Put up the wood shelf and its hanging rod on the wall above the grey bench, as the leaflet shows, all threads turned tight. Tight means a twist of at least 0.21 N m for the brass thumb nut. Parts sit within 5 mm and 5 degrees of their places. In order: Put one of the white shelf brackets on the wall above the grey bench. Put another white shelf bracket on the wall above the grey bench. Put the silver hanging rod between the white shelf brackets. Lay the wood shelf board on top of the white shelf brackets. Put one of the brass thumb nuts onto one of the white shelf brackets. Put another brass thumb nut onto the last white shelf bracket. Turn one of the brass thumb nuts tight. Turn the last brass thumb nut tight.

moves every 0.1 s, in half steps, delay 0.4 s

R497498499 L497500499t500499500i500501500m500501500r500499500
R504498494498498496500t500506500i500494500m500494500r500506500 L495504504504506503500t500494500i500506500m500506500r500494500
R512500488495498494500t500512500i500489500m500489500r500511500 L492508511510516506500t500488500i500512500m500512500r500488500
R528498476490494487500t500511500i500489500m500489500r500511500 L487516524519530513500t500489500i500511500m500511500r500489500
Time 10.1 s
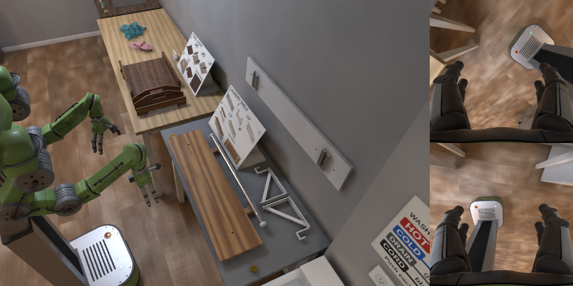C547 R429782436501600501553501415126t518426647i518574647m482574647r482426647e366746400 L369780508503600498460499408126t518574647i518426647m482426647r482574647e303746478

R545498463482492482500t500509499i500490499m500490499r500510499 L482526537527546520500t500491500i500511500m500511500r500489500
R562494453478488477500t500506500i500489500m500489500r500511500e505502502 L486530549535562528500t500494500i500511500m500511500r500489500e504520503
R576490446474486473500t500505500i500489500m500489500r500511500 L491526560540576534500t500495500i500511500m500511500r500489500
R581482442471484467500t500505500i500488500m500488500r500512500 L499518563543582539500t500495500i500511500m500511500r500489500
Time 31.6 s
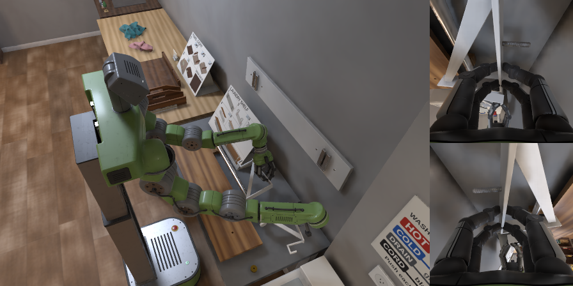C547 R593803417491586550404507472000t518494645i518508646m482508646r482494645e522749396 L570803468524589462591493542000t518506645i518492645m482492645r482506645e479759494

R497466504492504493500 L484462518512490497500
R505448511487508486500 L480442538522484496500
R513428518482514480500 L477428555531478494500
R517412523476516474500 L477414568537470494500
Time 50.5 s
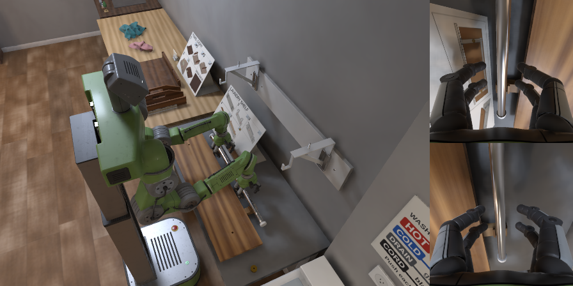C547 R547818458509600504592490538054t519465647i518535646m482535647r482465647e476767417 L519817524509600504408510462054t519535646i518465646m482465647r482535647e440767502

R497506499t500505500i500495500m500495500r500505500 L499506498t500495500i500505500m500505500r500495500
R499512498t500506500m500495500r500505500 L499512498m500505500r500495500
R499518498t500506500i500495500m500495500r500505500 L497518499t500495500i500505500m500505500r500495500
R499522498500498500500t500506500i500495500m500495500r500505500 L497522499500498500500t500495500i500505500m500505500r500495500
R499524498t500506500i500495500m500495500r500505500 L500524500t500495500i500505500m500505500r500495500
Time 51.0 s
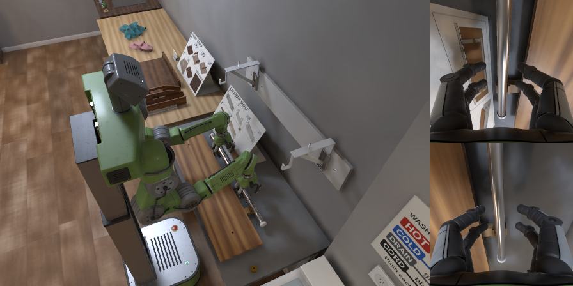C547 R548818458509600504592490538053t519466647i518534646m482534647r482466647e476767417 L519818524509600504408510462053t519534646i518466646m482466647r482534647e440768502

R499524498t500506500i500495500m500495500r500505500 L500524500t500495500i500505500m500505500r500495500
R500520500t500506500i500495500m500495500r500505500 L500520500t500495500i500504500m500505500r500495500
R500514500t500506500i500495500m500495500r500505500 L499514498t500495500i500504500m500505500r500495500
R500508500t500500499i500495500m500495500r500505500 L499508498t500495500i500504500m500505500r500495500
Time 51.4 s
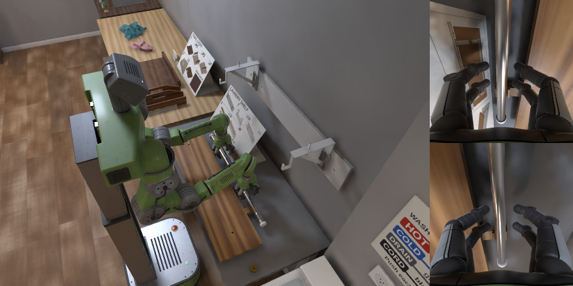C547 R548821458509600504592490538041t519472647i518529646m482529647r482471647e476769417 L519821524509600504408510462042t519529646i518471646m482471647r482529647e439769502

Ri500495500m500495500r500505500 Lt500496500i500504500m500505500r500495500
R500500500i500495500m500495500r500501500 Lt500495500i500504500m500505500r500495500
Ri500495500m500495500 L500500500t500501500i500504500m500501500r500498500
Ri500495500m500495500 Lt500499499i500501500m500502499
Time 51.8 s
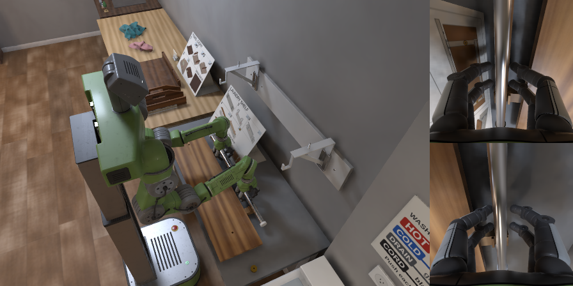C547 R548826457509600504592491538027t519479647i518522646m482522647r482478647e476770416 L519826524509600504408509462029t519521646i518477646m482478647r482522647e440771502

Ri500499500m500499500r500503499 Lt500487495i500517494m500519493r500481493
Rt500512496i500484493m500483493r500521492 Lt500474488i500532483m500534482r500465481
Rt500524489i500468482m500468481r500537481 Lt500468482i500541474m500543472r500456471
Rt500531484i500459472m500458471r500545472 Lm500542473r500457472
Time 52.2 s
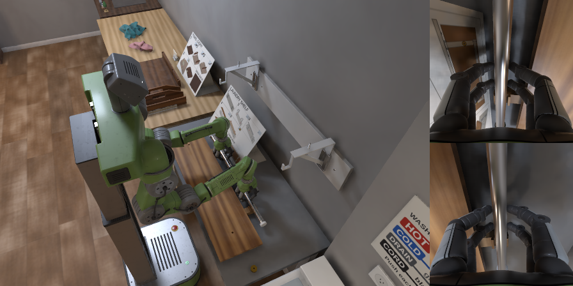C547 R548827458509600504592490538023t519478646i518517647m482517647r482479647e476771416 L519826524509600504408510462023t519520647i518481647m482481647r482519647e440771502

Rt500529485 Lt500470483r500458473
hold
Rr500542474 L497496499r500459474
R497490499e497494499 L497490499e500494500
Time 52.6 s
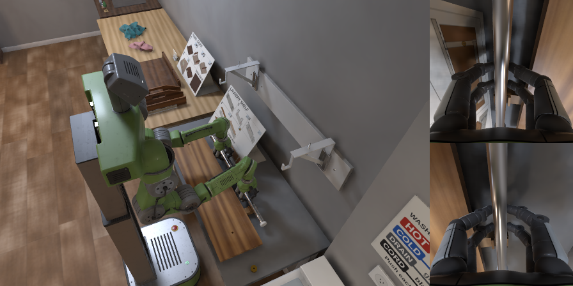C547 R548827458509600504592490538018t519480645i518515646m482515646r482481646e476771416 L519827524509600504408509462018t519516646i518483646m482483646r482517646e440771502

R497476499e498482501 L497478499e500482500
R499462498e501472502 L498464501e503470501
R500458500e503468501 L497458499e503468501
R497464499e501470502 L497462499e503470501
R497470499e500472500 L497470499e501470502
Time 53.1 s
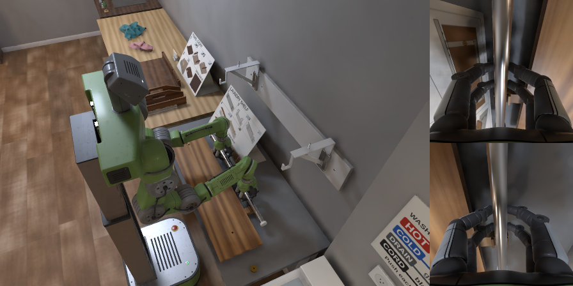C547 R548826458509600504592490538017t519481645i518515645m482515646r482482646e476770416 L519825524509600504408510462017t519516645i518483646m482483646r482516646e439771502

R499470498e500470500 L500472500e503470501
R500466500e500468500 L500468500e503470501
R497468499e500470500 L497468499e503470501
R497470499e500472500 L497470499e500470500
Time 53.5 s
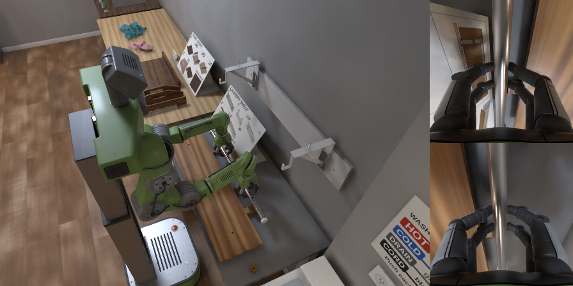C547 R548818458509600504592490538017t519481645i518515645m482515646r482482646e476764416 L519818524509600504408510462017t519516645i518483646m482483646r482516646e439764502

R497468499e500472500 L497468499e503470501
R500468500e500472500 L497468499e501470502
R497472499e500470500 L497470499e500472500
R497470499e500470500 L498470501e501470502
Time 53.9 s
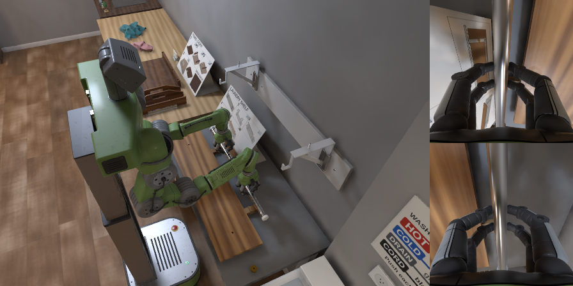C547 R548812458509600504592490538017t519481645i518515645m482515646r482482646e476757416 L520811524509600504408510462017t519516645i518483646m482483646r482516646e440758502

R497468499e500470500 L498470501e503470501
R499468498e500470500 L497468499e503470501
R499468498e500470500 L497468499e500470500
R497468499e500470500 L497468499e503470501
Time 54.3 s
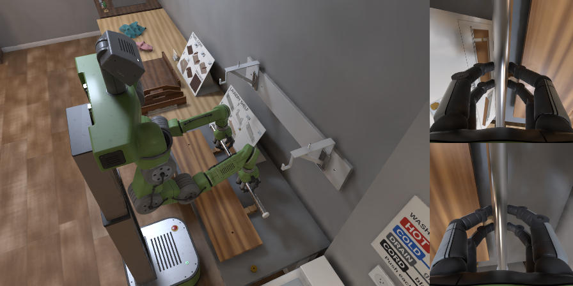C547 R548805458509600504592490538017t519481645i518514645m482515646r482482646e476751416 L519805524509600504408510462017t519516645i518483646m482483646r482516646e439751502

R497470499e500472500 L497470499e501470502
R497478499e500474500 L497476499e501474502
Re500484500 Le501484502
hold
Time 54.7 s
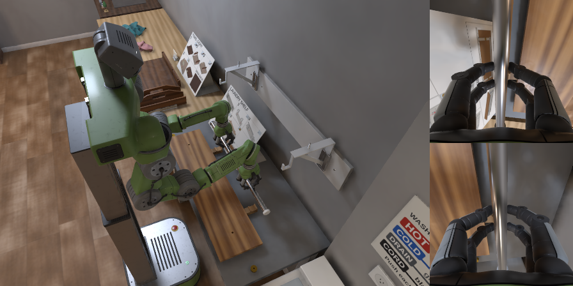C547 R548799458509600504592490538017t519481645i518514645m482515646r482482646e476745416 L519799524509600504408510462017t519516645i518483646m482483646r482516646e439745502

hold
L500498500
Re500498500 Le503498501
hold
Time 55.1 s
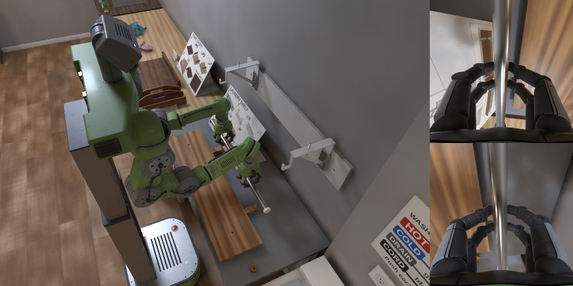C547 R548796458509600504592490538017t519481645i518514645m482515646r482482646e476740416 L519795524509600504408510462017t519516645i518483646m482483646r482516646e439740502

L497496499
R500492500501500497500 L500492500
R505480502502500495500 L505480502501498497500
R512464506503500492500 L511464504503498492500
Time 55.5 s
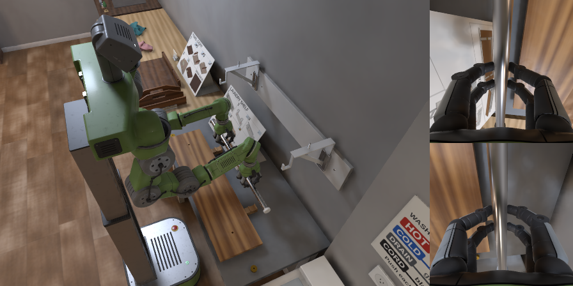C547 R548796458509600504592490538017t519481645i518515645m482515646r482482646e476740416 L520795524509600504408510462017t519516645i518483646m482483646r482516646e439740502

R520442508505500487500 L520442508505500487500
R525420510507500481500 L526422512507500483500
R526402512509500478500 L526402512510498480500
R520390508510500475500 L520390508509498478500
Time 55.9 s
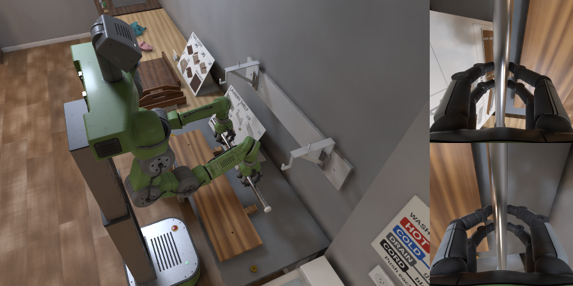C547 R549793458511599505592488538017t519481645i518514645m482515646r482482646e475739416 L521793524510599504408511461017t519516645i518483646m482483646r482516646e440739502

R506384504510500475500 L508384503510500475500
R489384496509500478500 L491384495510500475500
R475386490509500478500 L475384490509500478500
R467386487509500478500 L470386488508498479500
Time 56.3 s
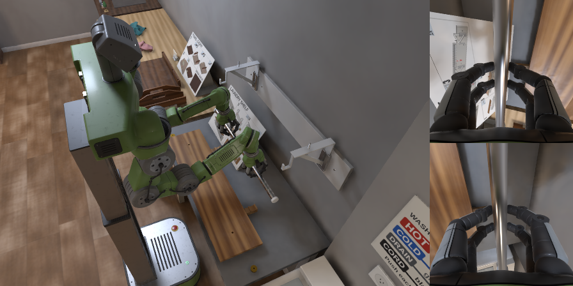C547 R555775461525596511589473537017t519481645i518515645m482515646r482482646e475736416 L527775527524597510411526462017t519516645i518483646m482483646r482516646e440736502

R470390488508500479500e485488492 L472390489508498480500e512524501
R479394492507500481500 L480394492507500483500e534528506
R492398497507500483500 L495396498506500484500e537498507
R505406502507500486500 L508406503505498487500
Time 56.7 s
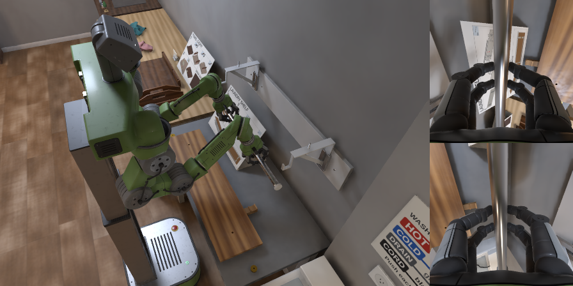C547 R553750460541589518582455534017t519481645i518515645m482515646r482482646e470732414 L525750526541590517417544465017t519516645i518483646m482483646r482516646e434732500

R517424507503500492500 L519424507503498492500
R528444511 L528444511
R534468515 L534468515e549476514
R534488515499498503500 L534490515499500503500
